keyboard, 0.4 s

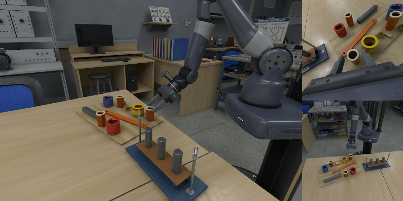R 7 321 679, -74 63 -24, -31 0 95, 56. Base. Camera 1160, 0 39 92, 100 -1 0

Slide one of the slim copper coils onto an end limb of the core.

> a7 f8 s2
